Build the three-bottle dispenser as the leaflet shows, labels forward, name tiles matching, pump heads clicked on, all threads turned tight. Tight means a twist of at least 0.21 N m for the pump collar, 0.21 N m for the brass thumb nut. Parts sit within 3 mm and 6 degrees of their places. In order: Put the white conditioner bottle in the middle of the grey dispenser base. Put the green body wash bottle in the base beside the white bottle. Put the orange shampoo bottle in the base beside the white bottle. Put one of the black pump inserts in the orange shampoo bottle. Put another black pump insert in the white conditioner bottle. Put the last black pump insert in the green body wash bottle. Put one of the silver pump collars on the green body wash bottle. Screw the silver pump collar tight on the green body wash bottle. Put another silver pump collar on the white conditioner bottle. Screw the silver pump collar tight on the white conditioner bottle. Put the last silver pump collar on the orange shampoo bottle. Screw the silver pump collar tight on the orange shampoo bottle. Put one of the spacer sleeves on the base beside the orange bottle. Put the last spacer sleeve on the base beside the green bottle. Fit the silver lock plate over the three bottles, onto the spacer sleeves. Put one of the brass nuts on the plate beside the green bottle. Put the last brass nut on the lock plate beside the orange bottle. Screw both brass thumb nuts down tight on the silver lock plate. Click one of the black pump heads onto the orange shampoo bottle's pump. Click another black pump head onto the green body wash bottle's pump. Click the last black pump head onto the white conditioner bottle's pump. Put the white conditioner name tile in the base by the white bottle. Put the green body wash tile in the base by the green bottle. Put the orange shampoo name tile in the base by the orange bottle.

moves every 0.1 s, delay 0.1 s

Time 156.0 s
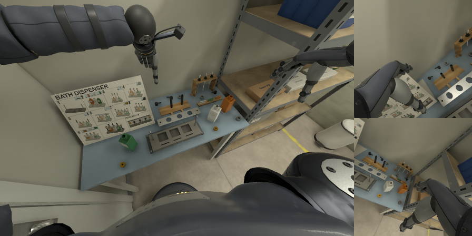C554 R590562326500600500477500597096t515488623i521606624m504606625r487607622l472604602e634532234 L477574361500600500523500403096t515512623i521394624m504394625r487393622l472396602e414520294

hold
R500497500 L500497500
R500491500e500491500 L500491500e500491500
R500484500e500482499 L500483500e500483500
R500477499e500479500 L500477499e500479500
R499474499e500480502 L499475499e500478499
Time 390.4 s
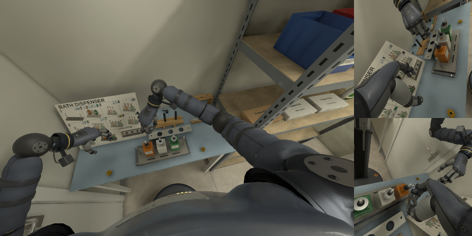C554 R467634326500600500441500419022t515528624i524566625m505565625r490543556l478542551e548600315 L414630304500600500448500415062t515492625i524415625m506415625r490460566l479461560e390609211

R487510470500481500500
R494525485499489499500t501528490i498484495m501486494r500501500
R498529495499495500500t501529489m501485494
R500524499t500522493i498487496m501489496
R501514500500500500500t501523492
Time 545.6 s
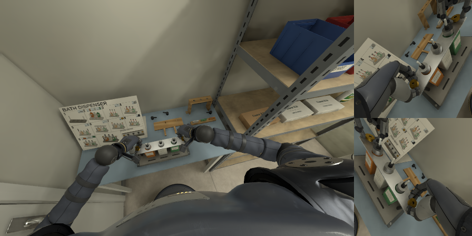C554 R510655323500600500444501583019t515530624i523562624m507566625r490540563l479539556e602609282 L447656309499600500466499406019t517469624i524436625m506435625r490460561l479460555e398617218

R500500501501548500500t503513497i500496499m499492498r500500497l500500498 Lt500501500i500499500m500499500l500500501
R500500500500548499500i500495499l500500498 Lt499502500i500498500m500497500
R500500500500544499500t501509498i500496499m500494498l500500499e448523488 L500500500500496499500t499503500i500496500m500496500
R500500500500527499500t500502499i499498499m500498498r500500501 L500500500500479499500
Rt500498500i499500500m500500499l500500501 L501500500500460500500i500498500
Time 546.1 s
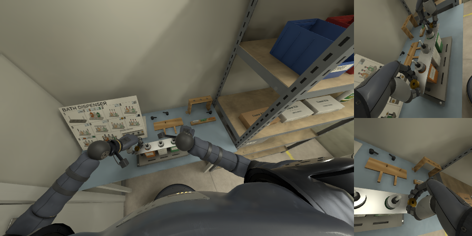C554 R510655323499600500527500596018t516531624i524563625m506566625r490540559l479540553e577626272 L447655309500600500446500416024t517472624i524434625m506432625r490460562l479460555e391612221

Rt500497500i499502500m500501499 L502499499500452500500t499502500i500499500r500500501l500500501
R502500498500497500500t500496500i500504500m500503500 L502499499500450501500t498497500i500502500m500503500r500500504l500501504
R501500499500480500500 L501499500499449501500m500504500
R500500500500462499500i500502500 L500500500500453501500i500503500m500504500
R500500501500455500500e551473517 L501500500500470501500i500503500m500504500
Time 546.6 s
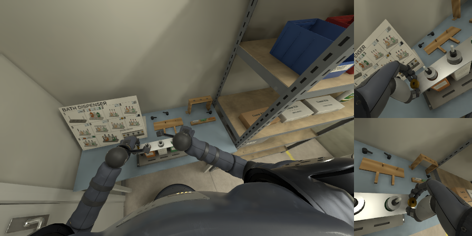C554 R510655323500600500522500597026t515527624i523566625m506569625r491540561l479540554e579626273 L447655309501600500528500404024t516472624i524433625m506432625r490460565l479461559e421628214

R501500500500454501500t500499500i500502500m500499500r500500501l501500501 L501500500500492501500i500499500m501500500
R500500499500453500500t500498500i500502500m500500501r500500502l500500502 L500500500500519501500t501494499i499501500m500502499r500500499l500499499
R499499499500453500500t500503501i501497501m500497501r500500505l500499505 L499500500500541500500t501488497i499503499m500504498r500500497l501500497
R499499500499454501500i501497501m500496501 L498500500500550500500t501491497l501499497
R500499501499457501500i500496500m500495500 L499500500500551500500t499491497i500503499m500506498r500500497
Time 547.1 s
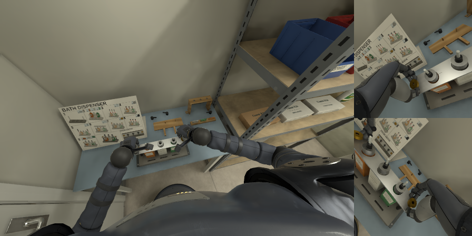C554 R510655323502600501440500580028t515525624i523568625m506569625r491540563l479539557e602609283 L447655308500600500523500403021t516470624i523434625m506434625r490460565l479461558e419628213

R501499502500473501500t500503499m500498499 L500500501500551499500t498491497i500504499r500500497l501499498
R501499503500493501500t500509498i499497499m500496498r499500498l500501498 L499499501500547499500t497490497m500507498l500500498
R500500501499517501500t500514496i499495499m500495498r500500497l501500497 L499498501500529499500m500506498r500500497l500500498
R499499500500537501500t500514496i499495498m500495498l501501497e486527480 L499499501t498488497r500500497l500500498
R499499500501546500500t501515496i500495499m500493498r500500497l501501497 L499499500501502499500l500499498
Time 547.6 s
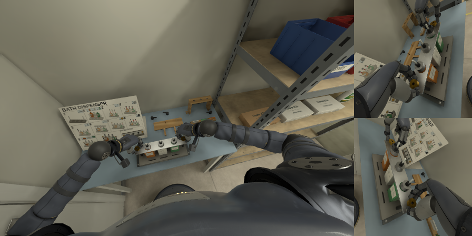C554 R510655323501600500419501558020t516528625i523562625m506565625r490540564l479539558e607601288 L447656308499600500444499417020t517469624i524435624m506435625r491460560l479460555e391612221

R499499501501548500500r500500497 Lt497490498i499502500r500499498l500499498
R499499501500548500500m500492497l500500498 L500499501t497493498i500501500m500505498r499499498l500499498
R499499501500548500500t501512497r500500497l500500498e452534482
R499499500501549499500t501510497i499497499m500494498l500500498 Lr499499499l500499499
R499499500501545499500t501508498i499498499r500501497l500501498 Lt497490497i499502499m500506498
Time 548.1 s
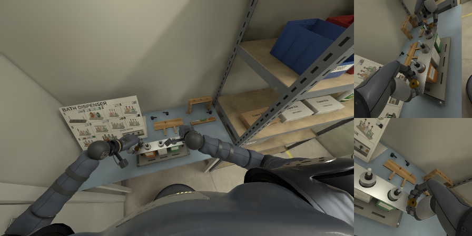C554 R510655323500600499493501600019t515530624i524561625m506566625r490540560l479540554e589621276 L447655308500600500443500418020t516470624i524435625m506434625r490459557l479459552e391611221

R499499499500528500500t501506498i499499499m500495498l500501498 Lt497488497i499503499r500498499
Lt497488496
R500499499500502499500t502506499m500493498r499501499l500501499 Lt498488496i500504499m500508497
Rt502509498i500496499m500491497r499502499
Rt501508498m500492497 Lt498489497i500503500m500507498
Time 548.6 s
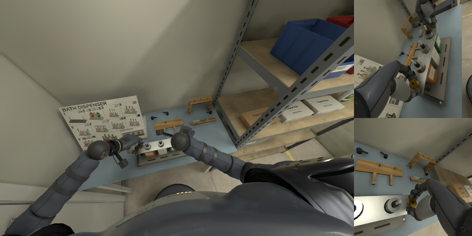C554 R510655323500600500536500593020t516530624i523563625m506567625r490541557l478541552e574627271 L447655308500600500443500418020t516469624i523436624m507434625r490457556l478458551e390611221

Rt501506499i500497500m500494498 Lt498491498i500502500m499505498
Rt500502500i499500500m500498500r500499500 Lt499497500i500501500m500502500
Rt500499500i499501500m500501500 L500500500t500501500i500499500m500499500
R499500500500499500500t500498500i500503500m500502500 Lt500502500i500497500m500498500
R500500500500496500500t500496500i500504500m500503500 L500500500499496500500t500503500i500496500m500496500
R501500500500480500500t500496500i500504500m500504500e526490508 L500500500499480500500
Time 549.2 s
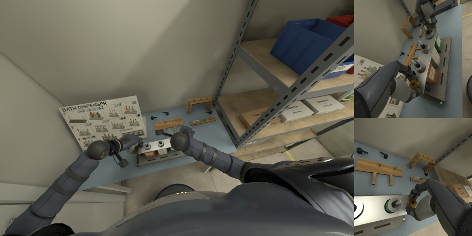C554 R510655323501600500534500594023t516528624i523565625m507568626r490541557l478542551e574627271 L447655309500600501444501417024t516472624i524434625m506433625r490457556l478458551e391611221

R501500500500463500500t500496500m500502500r500500502l500499501 L501500499500463500500i500499500m500498500
R502500500500455501500i500502500l500500503 L502500499500455500500t500503500i500499500r500501502l500502502
R502500499499453501500t499499500i500502500r500499506l500498505 L502499499500453501500
R502500499499453500500t499499500r500499504l500499503e545462523 L501500500500453501500r500500503l501502503
R500499501500453501500t499505500i500496500m500494499r500499507l501498506 L499500500500453501500t499495500i500503501m500504500r500502509l501501507
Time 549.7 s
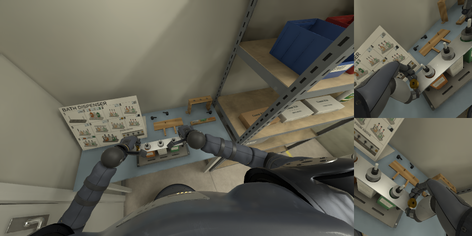C554 R510655323501600500463500593031t516524624i523569625m507571626r490541561l478540555e594617278 L446655309501600500513500401030t516475624i524432625m506430625r490458558l478460553e410624214

R500499501499454501500i500496500l501499504 L499501500499453500500m500505500e557516511
R501499501499457501500t500505500i500496500m500494499 L500501500499456500500i500504500m500505500r500501506e531509524
R501499502500473501500t500502500i500501500m499500500 L501500500500472501500t500498499i499501499m500500499r500500501e510503521
R500499502500493501500t499507498i500499499m499498499r500500499l500500499 L500499500500493501500t501494498i499503498m500502498r500499498l500500499
R498499500500518501500t500513496i500497499m499496498r500500497l501500497 L499500499499518501500t502488496i499504498m500505497r500500497l501500497e483496493
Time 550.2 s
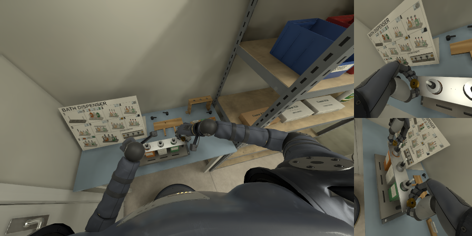C554 R510655323501600500413501549024t516526625i523566625m506566625r490540566l479539559e608599290 L446656308501600501573500431023t514471624i524434625m506433625r490460566l479461559e433631219

R498499499500537500500t500514496i500495499m500495498 L499500499500538501500t502487496i499505499r500500497
R497499499501546500500r500500497 L499499499500546500500t501490497m500505499r500500497l501499497
R497499501501548500500t503513497i499495499m500494499r500500497l501500497 L499499500500547499500t500490497i499506499r500500497
R497499501501548500500t504514497m500493498 L500499501500547499500i499507498m499506498r500500497l500500498
R498499501501548500500r500500497e451535482 L500500500500547499500t500489497r500500497l500500498
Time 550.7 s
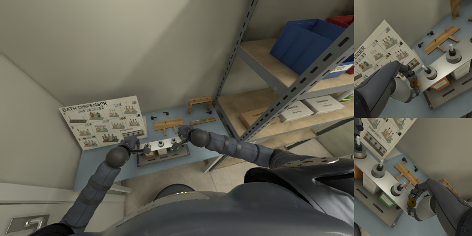C554 R510656323500600500467501594020t513528624i523563625m506564625r490540562l479539555e599613280 L447656309499600500508500400021t515469623i523434625m506434625r490460561l479460555e411624216

R498499501500548500500t505515496m500494498r500501497l500500498 L500500500500547499500l500500498
R498499500500545500500t504511497i500497499m500495498r500500498 L500499500500543499500t501491498i500504499m500504499
R498499500501528500500t501504499i500499499m500498499r500500501l501500500 L500499500500526498500t500497499i500501500m500501500r500500501l500500501
Rt498498500i500501500m500500499l500500501 Lt500501500i500499500m500499500
R500500499500501499500t498496500i500503500m500501499 Lt500502500i500498500m500497500
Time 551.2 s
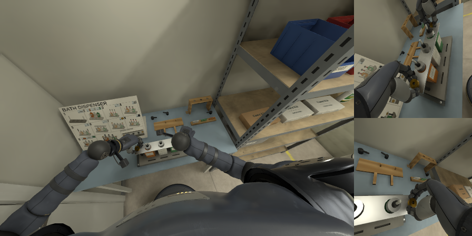C554 R510655323500600500535500594019t514530624i523563624m506566625r490540560l479539553e576627271 L447656308500600500443500418021t515470624i523434625m505435625r490460560l479460554e388608223

R501500499500496500500t499495500i500504501m500502500l500500501 L502500499500496500500t500502500i500497500m500496500
R500500500500480500500t499495500i500504500m500503500e524490508 L501500500500480500500i500498500
R500500500500463500500i500502500 L500500500500463500500t500501500m500499500
R501499500500455500500 L500500500500455500500i500501500
R502499499500453500500t501499500i500501500r500500502l500500502 L501499500500453501500t500502500i500500501m501500500r500500502l500500502
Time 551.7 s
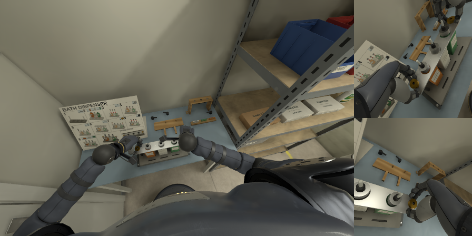C554 R510656323501600500498500600030t513524624i523567624m506570625r490540561l479539555e585623274 L447656308501600500477500403027t515473624i523431625m505431625r490460560l479460555e395614219

R502500500499454500500i500502500e545463523 L501499500500452501500t500503500i500499500m501499500r500500503
R501500500499454501500t502504500i500499501m500496500r500500505l500500505 L500500500500452501500t500497500i500503500m501503500r500500505l500501505
R500500501499453501500t502505500 L499501500499453501500t500497501i500505500m500504501e562521509
R500499501500457501500m500496500 L499500500499456501500i500504500
R501498502500473501500t501500500i501500500m500501500 L500499500500472501500t500501500i500500499m500499500
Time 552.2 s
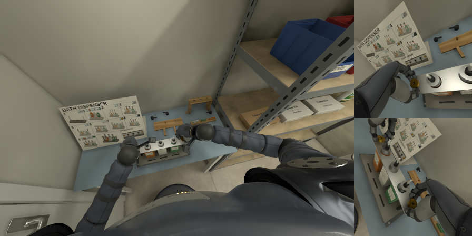C554 R510656323502600500421501562026t515525624i523567625m506567625r490540566l479539560e605604287 L446656309501600500561500421024t515472624i524433626m506433626r490460565l478461559e426630217

R501498501500493501500t500504499i500499499m500499499r500501499l500500499 L500499499500493501500t501496499i500502499m500501499r500500499l501500499e505502505
R499499499500518501500t500509498i500496499m500497499r500500497l500500497 L499500499500518500500t501491497i499504499m500504498r500500497l501500497e469495498
R497500499500537500500t501514496i499494498m500494498l501500497 L498500499500537500500t501489497i499506499m500506498
R497499499500546500500t501512497i499495499r500500497 L499500499500545500500t501490497i499505499r500500497l501500497e439480491
R497499500501548500500t503513497i499496499m500495499r500500497l501501497 L499500499500547500500t499489497i499507499m500507498r500500497l501499497
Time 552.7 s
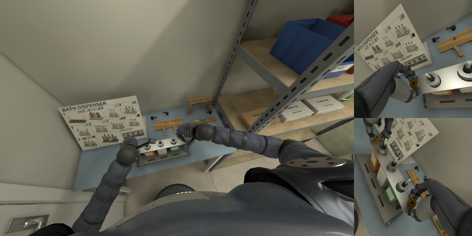C554 R510655323501600500436501577021t513528623i523564624m506565624r491540563l479539557e605604286 L446656309500600500543500410020t517469623i523434625m506433625r491460563l479461557e422629218

R497499501501548500500 L499499500500548499500
R498499501501548500500m500494498r500500497e452535481 L500499500500548499500r500500497l500500498
R498499500500548500500t505512497r500500497l500500498 L499500500500547499500r499500497l500500498
R498499500500545500500l500500498 L499499500500543499500t499489497i500505498l500500498
R497499500500528499500r499501497l500500498 L499499500501527499500
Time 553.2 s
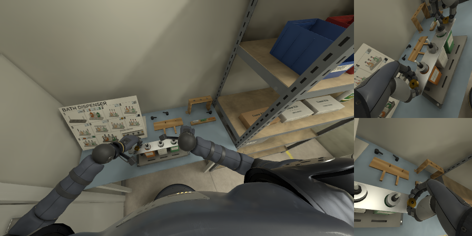C554 R510655323500600499520501598020t513529624i523564625m506565625r491540559l479540554e583624274 L447656308499600500457499410019t516469624i523436625m506434625r490460559l479460553e391612221

Lr500499498l500499498
R499499499i500495499l500501499 L500499500500502499500
hold
Lt499489497i499503499r500498499l500499499
Rt502508498i499496499m500495498r500501499l500501499 Lt499491497m500505498r500499500
